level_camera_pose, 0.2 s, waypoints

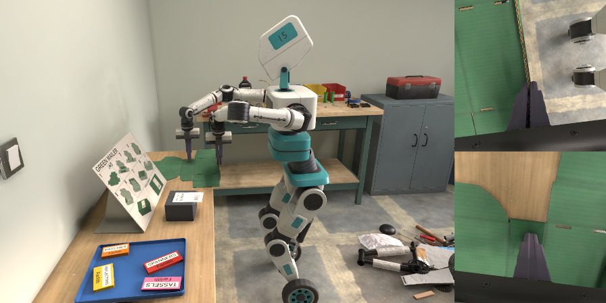R -231 672 1676, 0 100 0, 100 0 3, 0. L -58 649 1540, -1 99 15, 100 0 5, 2. Base. Camera 698, -1 36 93, 100 3 0
R442668669500600500600500503000 L485662635499599515600500505002 B500500500

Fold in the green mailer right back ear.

R445663668500600499600500503015 L486663635499599514600500505000
